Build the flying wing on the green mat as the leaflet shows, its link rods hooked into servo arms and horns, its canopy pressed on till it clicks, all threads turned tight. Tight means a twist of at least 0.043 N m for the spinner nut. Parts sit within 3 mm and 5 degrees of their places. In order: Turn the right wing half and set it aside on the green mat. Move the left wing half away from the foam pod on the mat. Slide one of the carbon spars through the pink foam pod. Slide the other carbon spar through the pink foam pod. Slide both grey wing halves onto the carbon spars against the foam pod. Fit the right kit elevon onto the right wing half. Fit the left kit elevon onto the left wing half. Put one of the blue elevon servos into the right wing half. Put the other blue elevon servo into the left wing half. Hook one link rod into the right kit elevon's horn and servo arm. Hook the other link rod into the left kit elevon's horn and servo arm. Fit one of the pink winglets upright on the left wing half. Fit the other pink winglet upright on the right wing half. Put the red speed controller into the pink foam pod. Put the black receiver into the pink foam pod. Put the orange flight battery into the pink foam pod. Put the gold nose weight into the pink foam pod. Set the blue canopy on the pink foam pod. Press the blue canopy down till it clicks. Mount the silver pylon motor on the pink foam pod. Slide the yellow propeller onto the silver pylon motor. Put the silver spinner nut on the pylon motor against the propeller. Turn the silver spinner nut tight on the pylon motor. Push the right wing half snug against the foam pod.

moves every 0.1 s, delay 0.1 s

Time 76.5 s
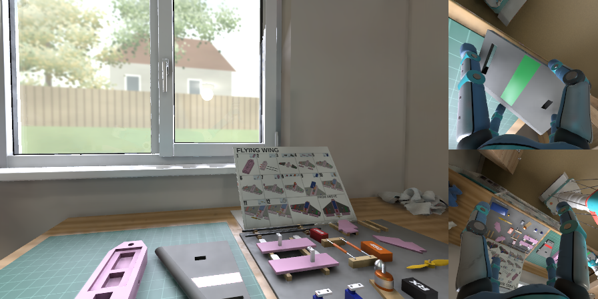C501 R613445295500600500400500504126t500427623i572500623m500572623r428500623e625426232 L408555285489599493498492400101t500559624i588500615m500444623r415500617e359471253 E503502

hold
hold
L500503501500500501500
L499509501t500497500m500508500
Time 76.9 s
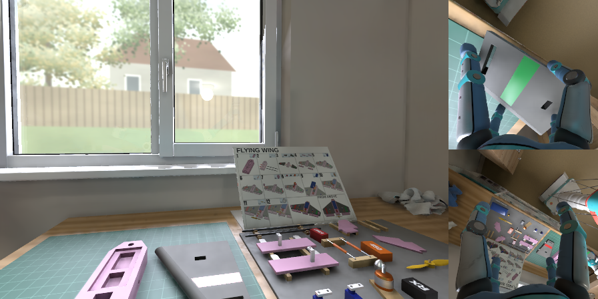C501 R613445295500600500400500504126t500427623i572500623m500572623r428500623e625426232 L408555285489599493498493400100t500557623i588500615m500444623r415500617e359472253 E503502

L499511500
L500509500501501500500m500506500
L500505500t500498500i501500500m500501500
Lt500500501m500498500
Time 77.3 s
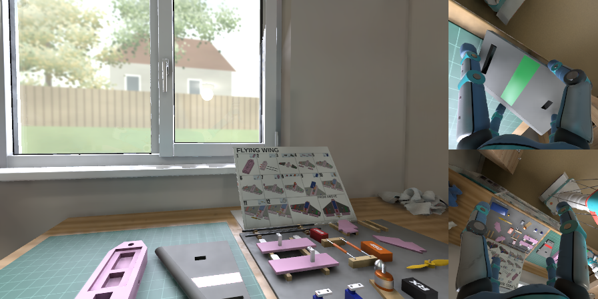C501 R613445295500600500400500504126t500427623i572500623m500572623r428500623e625426232 L408560285488599493497493400100t500558623i588500615m500445623r415500617e359474255 E503502

Lt500502500m500497500
Lt500503500i500500501m500496500
Lt500504500i499500501m500495500
Lt500510500i503500497m500489500r495500496
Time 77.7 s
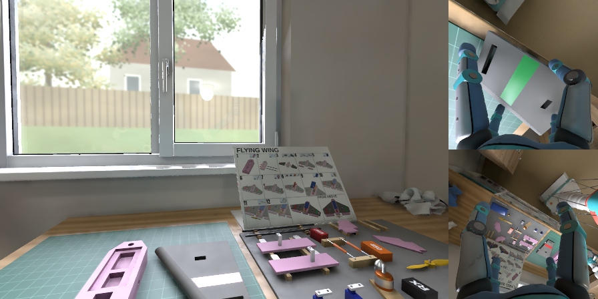C501 R613445295500600500400500504126t500427623i572500623m500572623r428500623e625426232 L407560285488599494497493400106t500560623i589500615m500441623r415500617e359474255 E503502

Li505500496m500490500r492500494
Li504500497r492500494
hold
Li504500497r496500497
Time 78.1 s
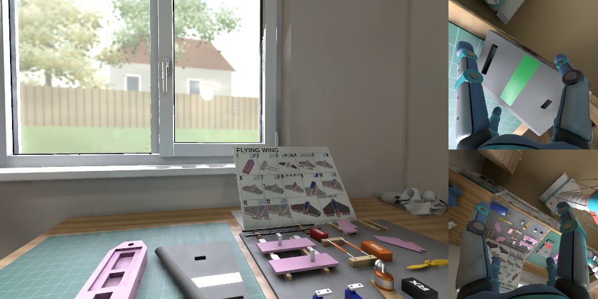C501 R613445295500600500400500504126t500427623i572500623m500572623r428500623e625426232 L407560285488599494497493400126t500569623i592500613m500430623r407500611e359474255 E503502

hold
Li503500497
Li503500497
Li503500497
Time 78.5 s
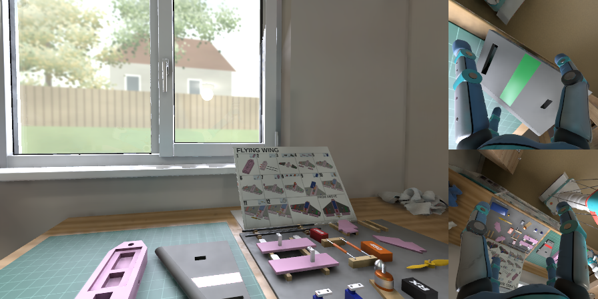C501 R613445295500600500400500504126t500427623i572500623m500572623r428500623e625426232 L407560285488599494497493400126t500570623i593500611m500430623r404500609e359474255 E503502

Li502500498
hold
hold
Li502500498
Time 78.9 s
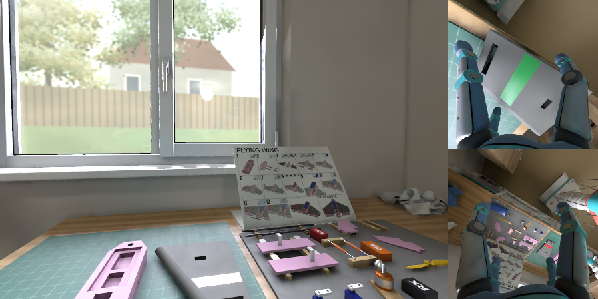C501 R613445295500600500400500504126t500427623i572500623m500572623r428500623e625426232 L407560285488599494497493400126t500570623i592500612m500430623r404500609e359474255 E503502

Li504500496
hold
hold
E500509
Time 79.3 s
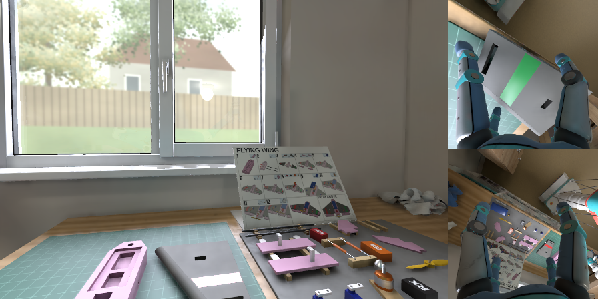C501 R613445295500600500400500504126t500427623i572500623m500572623r428500623e625426232 L407560285488599494497493400126t500570623i592500612m500430623r404500609e359474255 E503502

E500532
E500563
E500586
E500589
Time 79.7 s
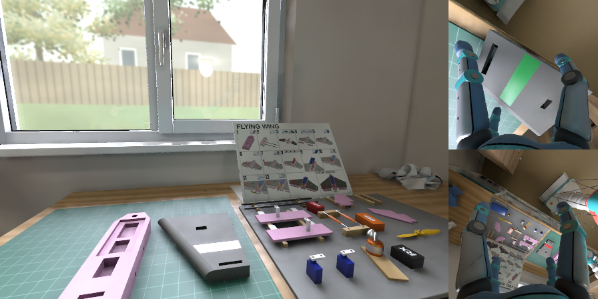C511 R613441295500600500400500504126t500427623i572500623m500572623r428500623e625422232 L407556285488599494497493400126t500570623i592500612m500430623r404500609e359470254 E503511

E500570
hold
hold
hold
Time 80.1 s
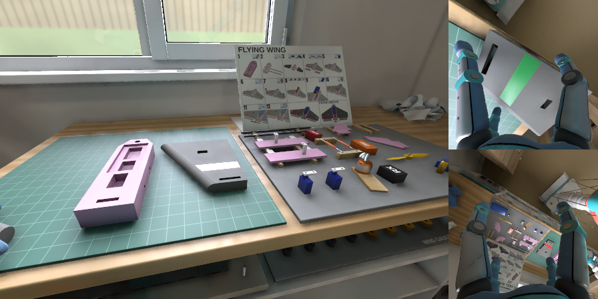C527 R613434296500600500400500504126t500427623i572500623m500572623r428500623e625415233 L407550286488599494497493400126t500570623i592500612m500430623r404500609e359464255 E503527

hold
hold
hold
hold
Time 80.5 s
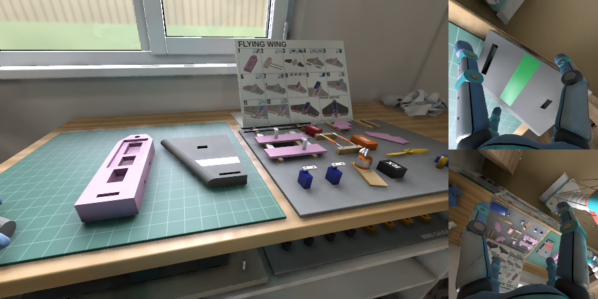C528 R613434296500600500400500504126t500427623i572500623m500572623r428500623e625415233 L407549286488599494497493400126t500570623i592500612m500430623r404500609e359463255 E503528

L500492500
L501485500
L505482503500499500500
L509483506500498499500
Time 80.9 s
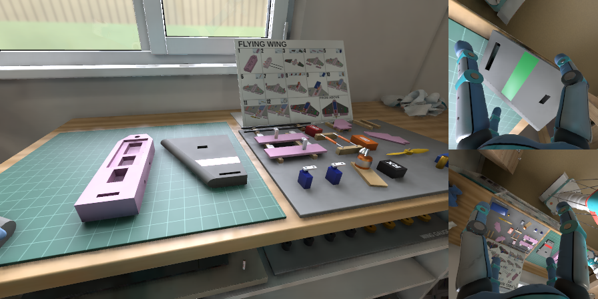C528 R613434296500600500400500504126t500427623i572500623m500572623r428500623e625415233 L408545286488599494497493400126t500570623i592500612m500430623r404500609e359462254 E503528

L511488507501498499500
L510494506501498499500
L506497503
L502498501500499500500
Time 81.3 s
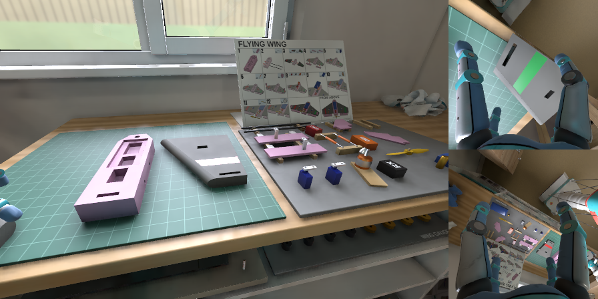C528 R613434296500600500400500504126t500427623i572500623m500572623r428500623e625415233 L412542289489599494500494400126t500570623i592500612m500430623r404500609e361461257 E503528

hold
hold
Ri502500499r498500499
Ri508500496r492500496
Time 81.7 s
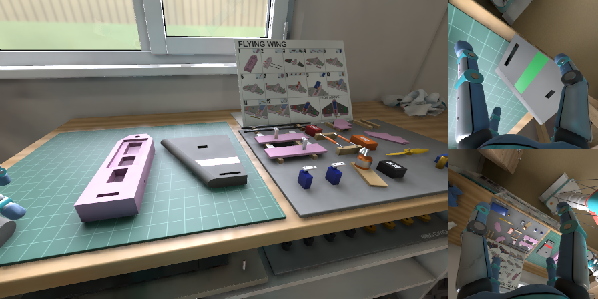C528 R613434296500600500400500504126t500427623i572500623m500572623r428500623e625415233 L412541289489599494501494400126t500570623i592500612m500430623r404500609e361461258 E503528

Ri516500491r484500491
Ri516500491r484500491
Ri515500490r485500490
Ri511500492r489500492
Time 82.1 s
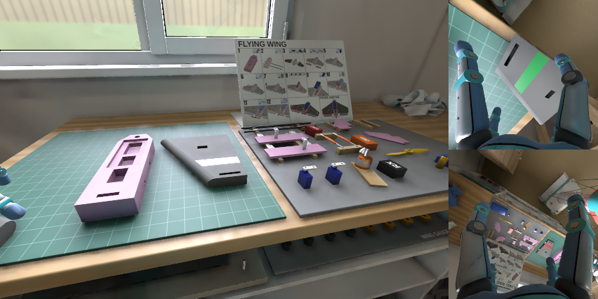C528 R613434296500600500400500504126t500427623i588500615m500572623r412500615e625415233 L412541289489599494501494400126t500570623i592500612m500430623r404500609e361461258 E503528

hold
hold
hold
Li503500497r501500501
Lt500501500i498500502m500499500r506500505
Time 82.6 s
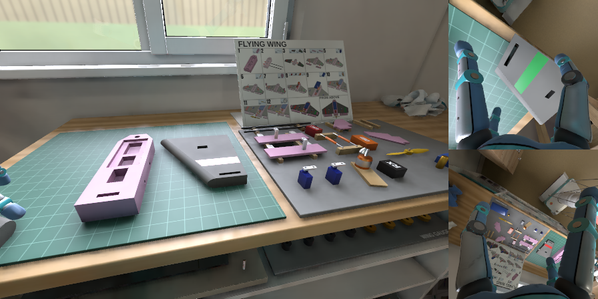C528 R613434296500600500400500504126t500427623i596500608m500572623r404500608e625415233 L412541289489599494501494400126t500570623i592500612m500430623r404500609e361461258 E503528

Lt500502500i489500507m500498500r514500510
Lt500503500i483500510m500498500r520500512
Li484500508m500498500r518500510
hold
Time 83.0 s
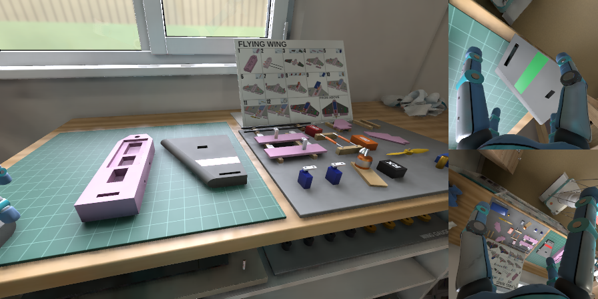C528 R613434296500600500400500504126t500427623i596500608m500572623r404500608e625415233 L412541289489599494501494400126t500572623i580500620m500428623r419500619e361461258 E503528

hold
hold
hold
R496489501500497500500t500504501m500495502e492492501 L503488502
R490483503500491500500t500517504i498500502m500475505r502500502e485486503 L509476505501498499500
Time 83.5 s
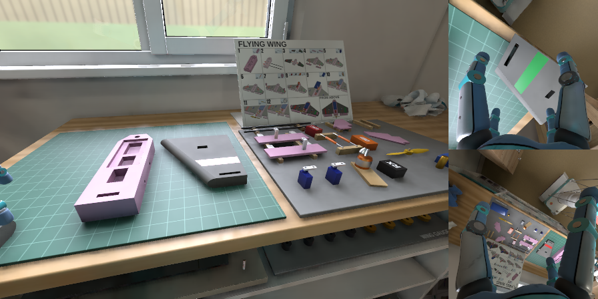C528 R613434296500600500400500504126t500427623i596500608m500572623r404500608e625415233 L412541289489599494501494400126t500573623i573500623m500427623r427500623e361461258 E503528

R476500508501480499500t500506502i499500500m500492503r501500500e493495507 L519467512502496498500e508487510
R463524513501469499500t500517503i498500502m500473503r502500502 L529462519502494497500
R458537517501462499500t500492497i501500499m500512496r499500499 L536458524502493496500
R454539517502459499500i503500497r497500497 L537457525502492496500
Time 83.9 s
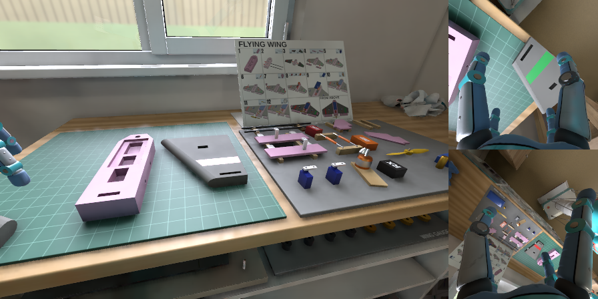C527 R603435300501600501403501475104t500439627i594500611m500556628r406500611e622413237 L420529295492600496506497400126t500573623i573500623m500427623r427500623e364457262 E503528

R451538516502459499500i503500497r497500497 L534459523502493496500
R452539515501460499500m500508497 L531463519502494497500
R454540516501460499500i502500498r498500498e487501525 L523472515501495497500
R454539517501459499500e484502527 L515481510501497498500
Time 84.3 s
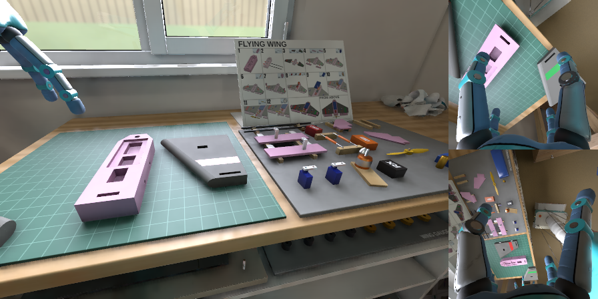C528 R583453307502600503435503424125t500431623i594500610m500569624r406500610e619414245 L435512306497600498517499401126t500573623i573500623m500427623r427500623e373452273 E503528

R452538516502459499500e482504531 L507490504
R452538516502460499500e479507533
R453539516501460498500e476509535
R453539516501459498500e473512536
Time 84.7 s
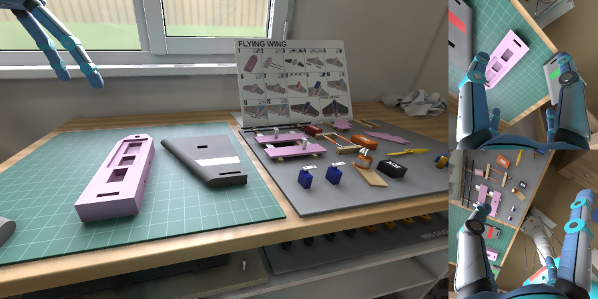C528 R562471315501600505491506401126t500430623i594500611m500570623r406500611e611415258 L439507309499600499519500402126t500573623i573500623m500427623r427500623e376451275 E503528

R453539516502459498500
R454539516502460498500 L500499499
R454538516501460497500
R453539516501459497500
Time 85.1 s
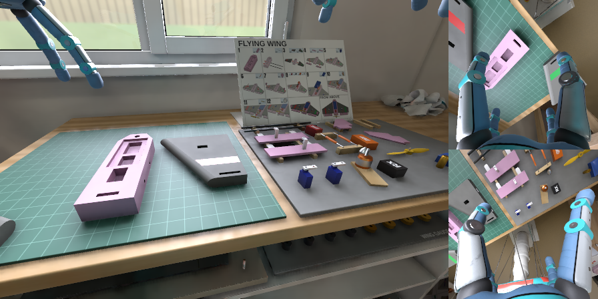C528 R542489322501600508550506414126t500430623i594500611m500570623r406500611e598422274 L439507308499600499519500402126t500573623i573500623m500427623r427500623e376451275 E503528

R452539516502459497500
R453538516502460497500
R453539516502460496500e456532522
R453539516502459496500e452533518
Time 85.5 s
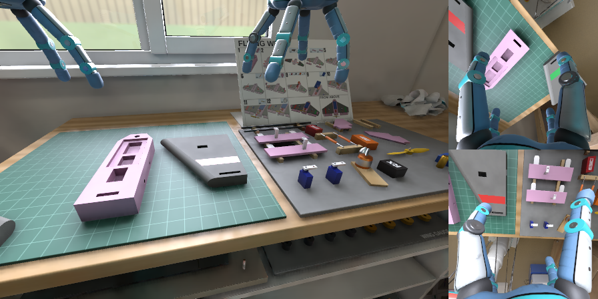C528 R521506329502600509591503459126t500430623i594500611m500570623r406500611e580435287 L439507308499600499519500402126t500573623i573500623m500427623r427500623e376451275 E503528

R454539516502460496500
R456538515502462496500
R464535512501468497500
R473532508501476498500
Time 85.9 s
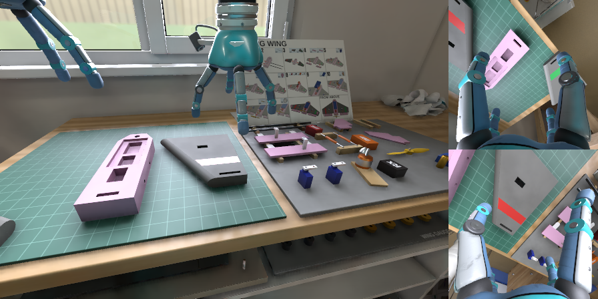C528 R501524336502599512599496517126t500430623i594500611m500570623r406500611e560451293 L439507308499600499519500402126t500573623i573500623m500427623r427500623e376451275 E503528

R484531505501485499500
R492531503501492499500
R497527501
R499521499
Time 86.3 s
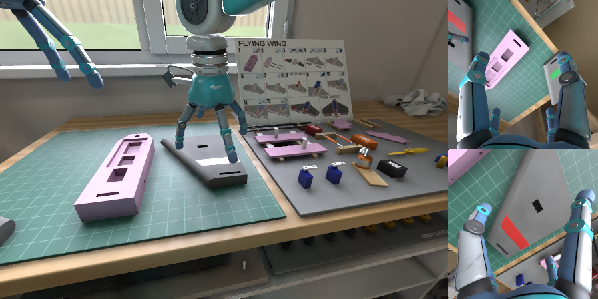C528 R492538339501599512591494541126t500430623i594500611m500570623r406500611e549464293 L439507308499600499519500402126t500573623i573500623m500427623r427500623e376451275 E503528

R501511499
hold
hold
hold
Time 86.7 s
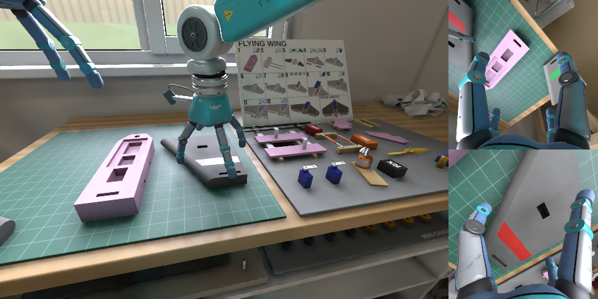C528 R492545339501599513591494542126t500430623i594500611m500570623r406500611e548468293 L439507308499600499519499402126t500573623i573500623m500427623r427500623e376451275 E503528

hold
hold
R499497499
hold
R500497499
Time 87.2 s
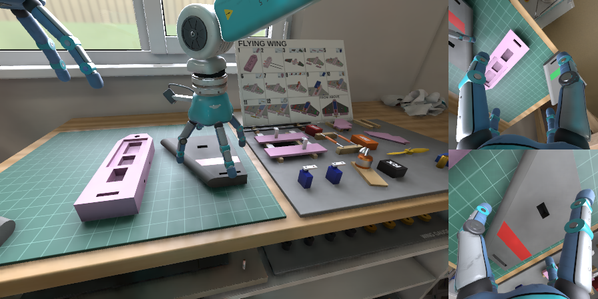C528 R492544339501599513591494542126t500430623i594500611m500570623r406500611e548468293 L439507308499600499519499402126t500573623i573500623m500427623r427500623e376451275 E503528

hold
R500498499
R500500498
R501504496
R502509494499500499500
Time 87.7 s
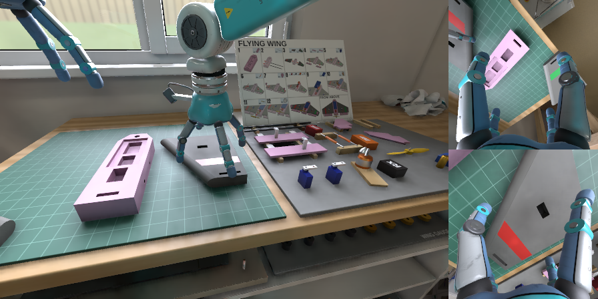C528 R492544339501599513591494542126t500430623i594500611m500570623r406500611e548467293 L439507308499600499519499402126t500573623i573500623m500427623r427500623e376451275 E503528

R502511495
R501510497
hold
R500500499
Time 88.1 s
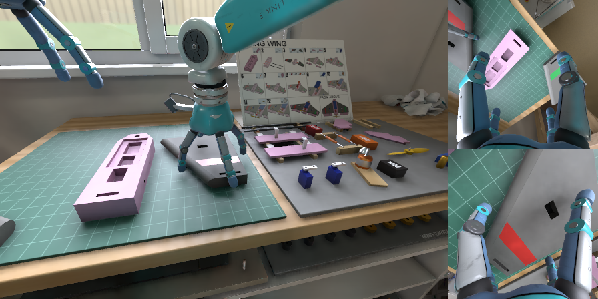C528 R493549337502599512591493542126t500430623i594500611m500570623r406500611e548470293 L439507308499600499519499402126t500573623i573500623m500427623r427500623e376451275 E503528

Rt500505500m500496500
Rt500506500m500495500
Rm500495500
Rt500503500m500496500
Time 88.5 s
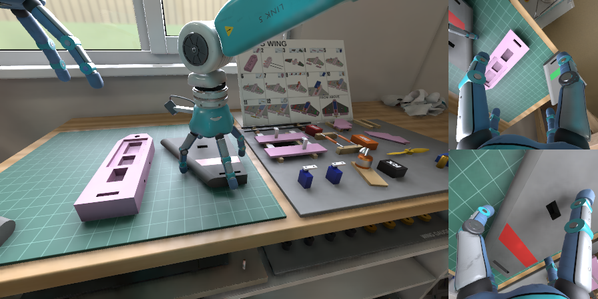C528 R493549337502599512591493542116t500436623i594500611m500565623r406500611e548470293 L439507308499600499519499402126t500573623i573500623m500427623r427500623e376451275 E503528

Rt500502500m500496500
Rt500502500m500496500
Rt500503500m500496500
Rt500503500m500496500
Rt500499500m500499500
Rt500503501i501500499m500494501r499500499
Ri499500500r501500500
Rt500505501i498500501m500494501r502500501
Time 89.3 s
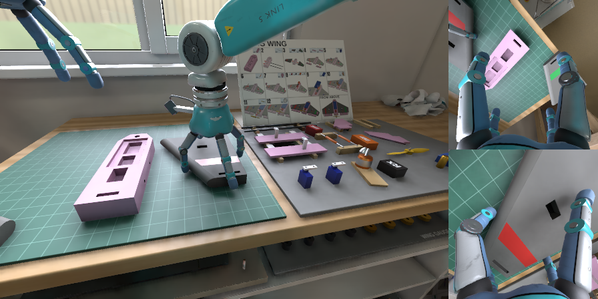C528 R493549337502599512591493542108t500438623i594500611m500560623r406500611e548470293 L439507308499600499519499402126t500573623i573500623m500427623r427500623e376451275 E503528

Ri499500501r501500501
hold
Rt500504500i501500499m500494500r499500499
hold
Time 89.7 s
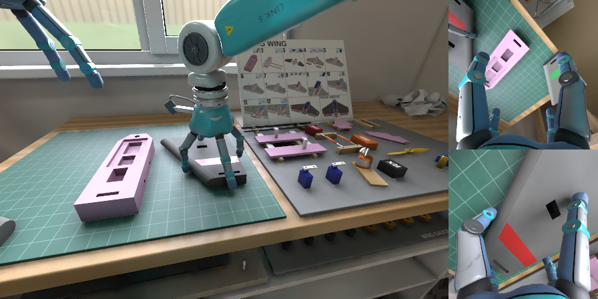C528 R493549337502599512591493542106t500439624i590500614m500559624r410500614e548470293 L439507308499600499519499402126t500573623i573500623m500427623r427500623e376451275 E503528

hold
Ri498500501r502500501
hold
Ri497500502r503500502
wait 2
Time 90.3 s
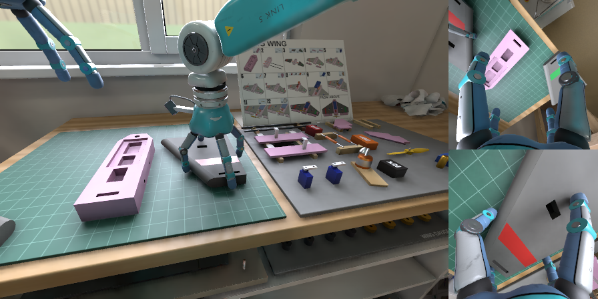C528 R493549337502599512591493542104t500440623i588500615m500558623r412500615e548470293 L439507308499600499519499402126t500573623i573500623m500427623r427500623e376451275 E503528

R500496500t500506501i498500501m500493501r502500501
R500494500
R500492500
R500493499
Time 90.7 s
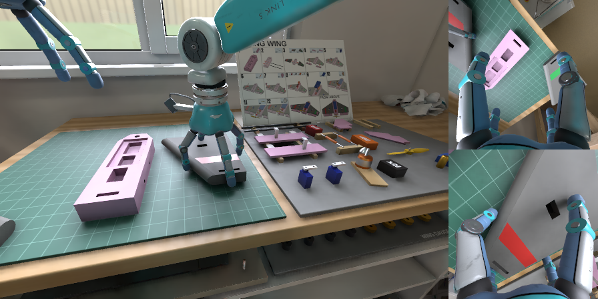C528 R493548337502599512591493542103t500441624i585500616m500557623r415500616e548470293 L439507308499600499519499402126t500573623i573500623m500427623r427500623e376451275 E503528

R500493499
R500491499
R500483499
R502474500500501500500
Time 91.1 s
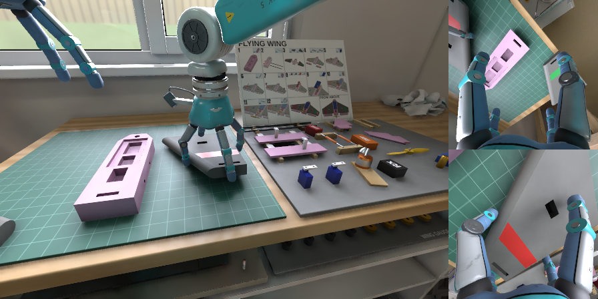C528 R493545337502599512591493542103t500441624i585500617m500557623r415500616e549468293 L439507308499600499519499402126t500573623i573500623m500427623r427500623e376451275 E503528

R510463504501504501500
R522458509501507501500
R538467515500512500500
R549481518499516500500
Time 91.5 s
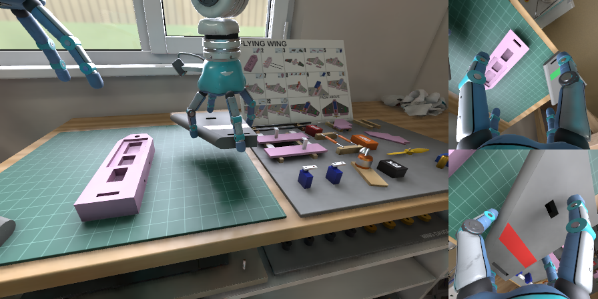C528 R500530340502599513594494534102t500441624i585500617m500557623r415500616e555458294 L439507308499600499519499402126t500573623i573500623m500427623r427500623e376451275 E503528

R552492519500517501500
R548497517500516501500
R536498512500512500500
R524498508500508499500
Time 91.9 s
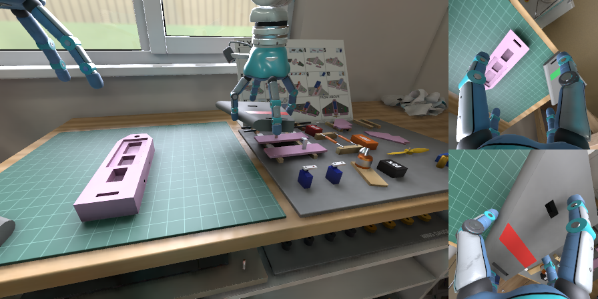C528 R521527348504599511599495511101t500442624i585500617m500556624r415500616e569455294 L439507308499600499519499402126t500573623i573500623m500427623r427500623e376451275 E503528

R512498504
hold
R500499499500500500500
hold
hold
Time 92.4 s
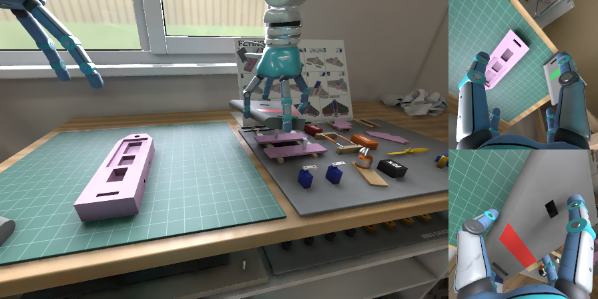C528 R525527350505599511600494506101t500442624i585500617m500556624r415500616e572455294 L439507308499600499519499402126t500573623i573500623m500427623r427500623e376451275 E503528

hold
B500500503
B500500513
B500500528
R498497498 L499498498500499500500 B499501543
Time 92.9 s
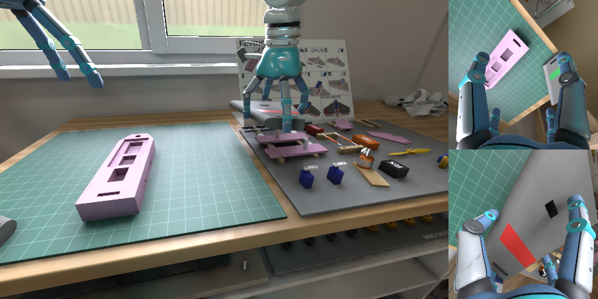C528 R525527350505599511600494506100t500442624i585500617m500556624r415500616e572455294 L439507308499600499519499402126t500573623i573500623m500427623r427500623e376451275 E503528

B499502553
R499499500 L499499499 B499504561
R499500501 B499506568
B499508572
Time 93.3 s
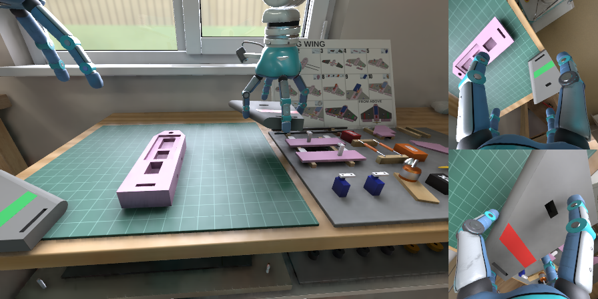C528 R525527350505599511600494506100t500442624i585500617m500556624r415500616e572455294 L439507308499600499520499402126t500573623i573500623m500427623r427500623e376451275 E503528

B499511570
L500499500 B499514566
B499516560
B499519551
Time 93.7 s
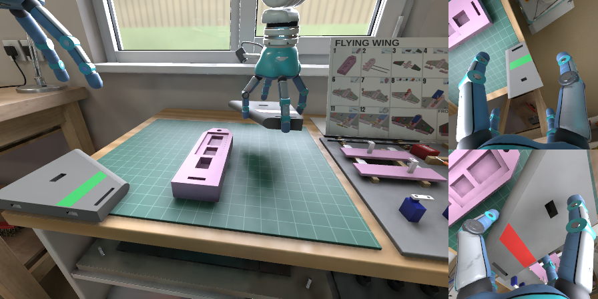C528 R524527350505599511600494506100t500442624i585500617m500555624r415500616e571455294 L439507308499600499520499402126t500573623i573500623m500427623r427500623e375451275 E503528

B499521540
B500523529
R501498499 B501524518
L500498499
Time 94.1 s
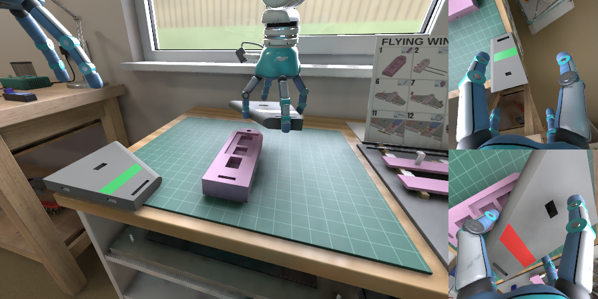C528 R524527350505599511600494506099t500443624i585500617m500555624r415500616e571455294 L439507308499600499520499402126t500573623i573500623m500427623r427500623e375451275 E503528

R501498499
hold
hold
hold
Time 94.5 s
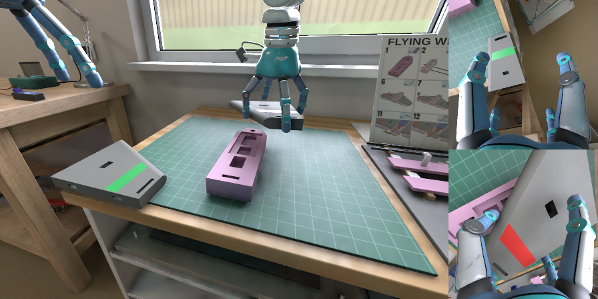C528 R525527350505599511600494506099t500443624i585500617m500555624r415500616e572455294 L439507308499600499520499402126t500573623i573500623m500427623r427500623e375451275 E503528

hold
R501498499
hold
hold
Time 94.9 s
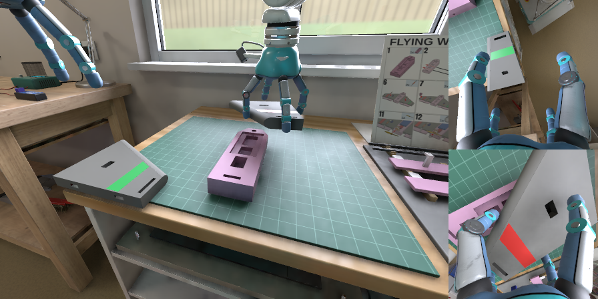C528 R525527350505599511600494506099t500443624i585500617m500555624r415500616e572455294 L439507308499600499520499402126t500573623i573500623m500427623r427500623e376451275 E503528

R510499502500503500500 B500500500
R522500505500507500500
R534500506501511500500
R548502511500516499500 L502499501
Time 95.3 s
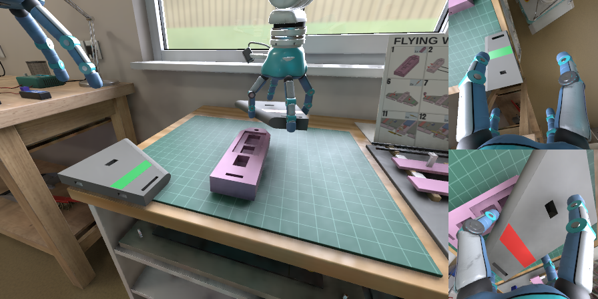C528 R529527351505599511600494501099t500443624i585500617m500555624r415500616e574455294 L439507308499600499520499402126t500573623i573500623m500427623r427500623e376451275 E503528

R555505513500517499500 L503500503500501500500
R553504510500517500500
R541507508500514500500 L499497496
R528514508500510499500 L498498498500499500500
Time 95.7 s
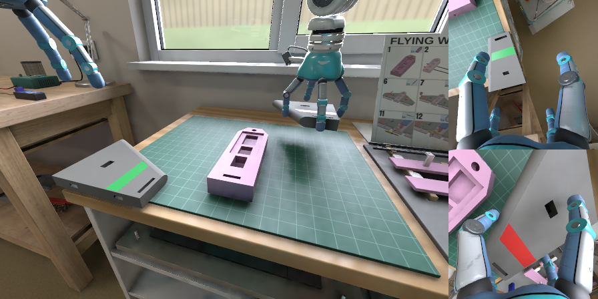C528 R551529357508599509597494477098t500443624i585500617m500555624r415500616e585457293 L439507309499600499519499402126t500573623i573500623m500427623r427500623e376451275 E503528

R515523506500505499500
R507526502
R503523499
R501518499
